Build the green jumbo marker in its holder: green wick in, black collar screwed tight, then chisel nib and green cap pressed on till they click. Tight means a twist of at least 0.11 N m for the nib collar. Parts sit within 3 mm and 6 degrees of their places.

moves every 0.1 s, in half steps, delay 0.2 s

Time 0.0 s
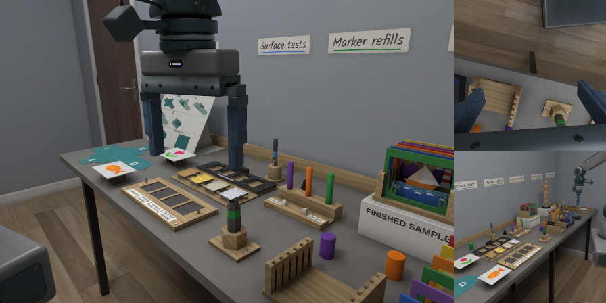C517 R489532343500600500413500549110e419437304

hold
B503500502
B512500509
B525500518
B538501528
B548502536
R500500504 B556502541
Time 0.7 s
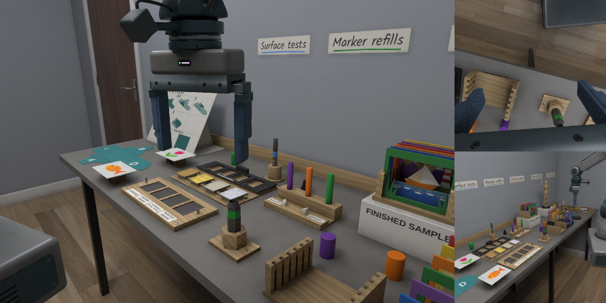C517 R492532351500600500412500547110e422437309

B562503543
B566503546
B567503548
B566503545
B561502542
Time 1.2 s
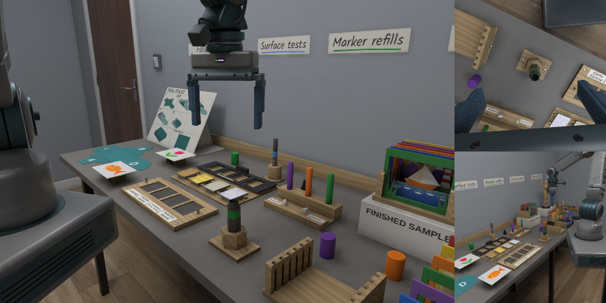C517 R500532402500600500405500530110e439437349

B555502538
B546502532
B536501526
B523501516
R500500494 B511500506
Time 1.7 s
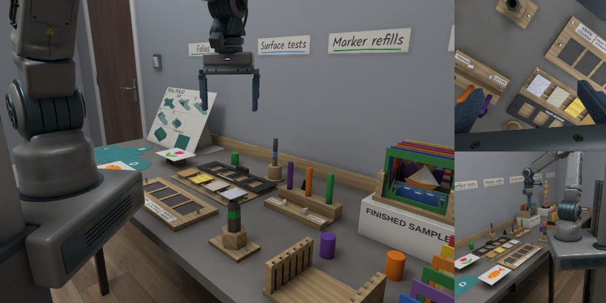C517 R500532439500600500402500518110e446437376

hold
hold
hold
hold
hold
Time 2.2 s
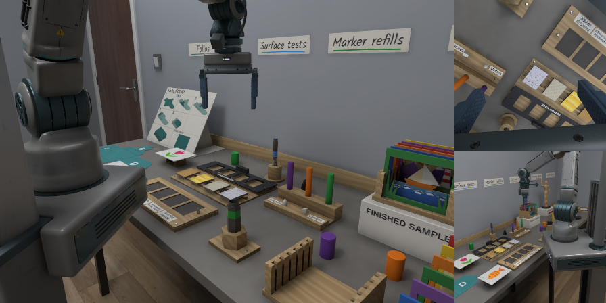C517 R500532444500600500401500516110e448437383

R500498500
R503494499501502498500
R507488498501502496500
R511480498500504494500
R515472499501506492500
R518464498502508490500
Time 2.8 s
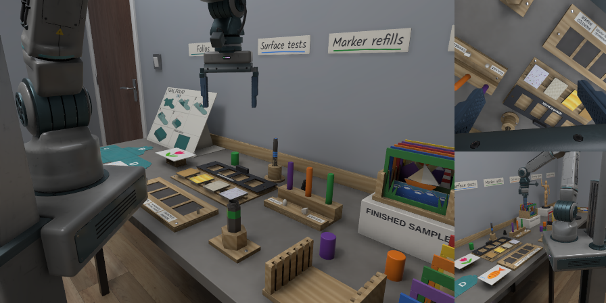C517 R501531443501600501402501517110e447436383

R521458495502508490500
R524452494501508487500
R525448497499510485500
R522444498499512485500e454482525
R524440499500512483500e454482532
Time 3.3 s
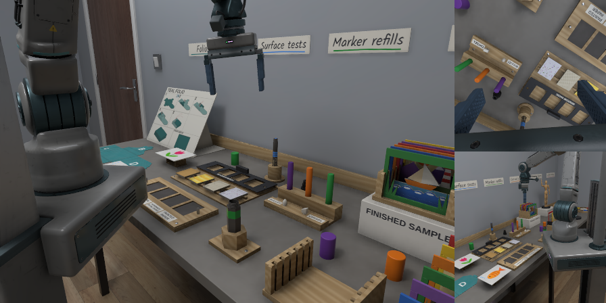C517 R506521443510599501403510524110e440434385

R525438501498512482500e454484536
R525438503498512482500e458486542
R523442507496512483500e460488549
R524446509496512483500e465490557
R527450514495512485500e472492562
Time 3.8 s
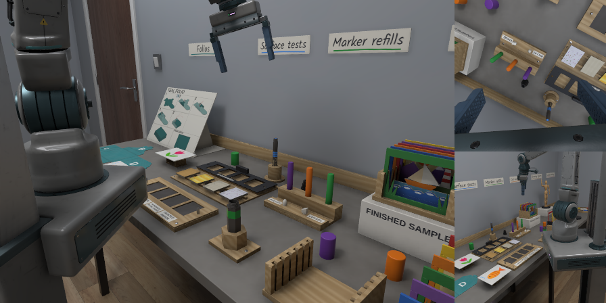C517 R512505443526597498409525534110e428429393

R528458517494512487500e479496567
R528466521492510488500
R531478525491510490500e498504572
R534490528492510493500e508506574
R542504525493510495500e522510572
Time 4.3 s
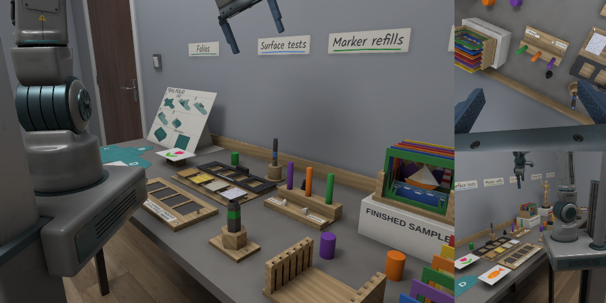C517 R520492447538592489418539542110e421428414

R546514526494508498500e531516570
R547528522494508500500e542520563
R550540521494510504500e553524559
R552550516497510507500e562526551
R554562510499508508500e568530541
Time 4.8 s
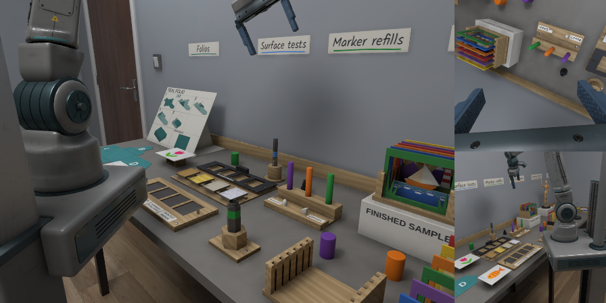C517 R531495454538590480422543546110e431432432

R554568505501508509500e571532532
R552574498504510512500e577534523
R552578494506510513500e579536513
R549580489508510514500e578538502
R544578487510510514500e578540493
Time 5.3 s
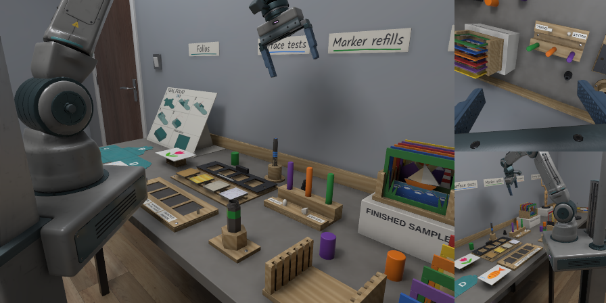C517 R545513455527593477423536553110e450441440

R541576483510510512500e574538485
R538574480512512513500e570538480
R534570479513512511500e565536476
R530564477513510511500e558536471
R526558478514510509500e553532469
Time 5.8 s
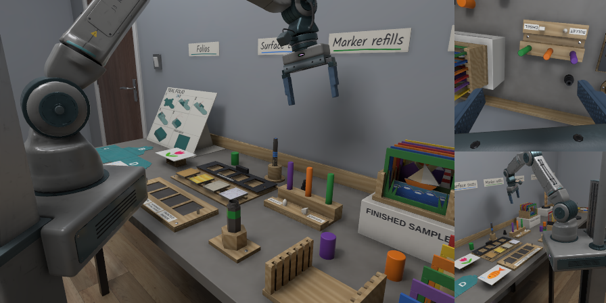C517 R555531452515597483425523562110e466450437

R523550479514510509500e546530468
R520544480512510509500e541528471
R518538481510508506500e534526472
R513532483510508506500e527520474
R509524486509506505500e522518476
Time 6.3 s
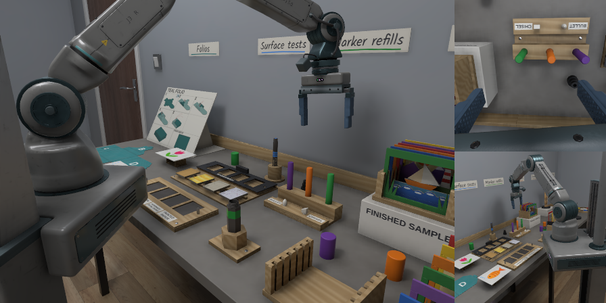C517 R563547446503600494430507571110e481460428

R508518490507504503500e515512482
R507514494e511510489
R503506497502502501500
hold
hold
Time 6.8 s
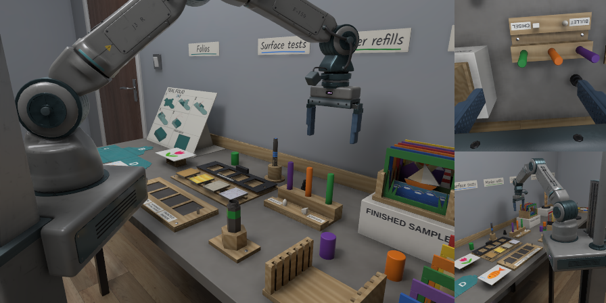C517 R565552443500600500433500574110e485463425

hold
R500520496500500500460
R502542490500500500460
R501556485500500500460
R501558485500500500460
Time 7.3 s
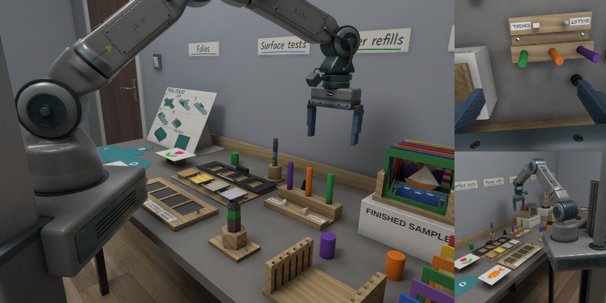C517 R565555442500600500433500575087e486464424

R501552487500500500465
R500546489
R500526494
R500510496
hold
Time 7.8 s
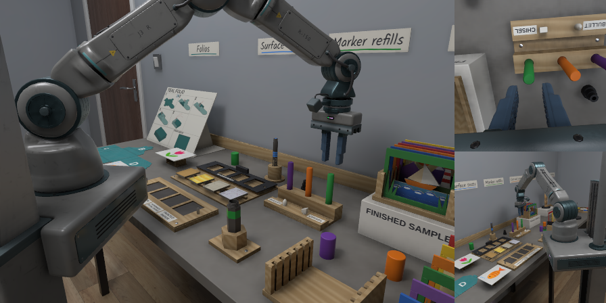C517 R565568439500600500433500575028e490469424

hold
R499514502
R499530502501500498500
R499538502
R500534500
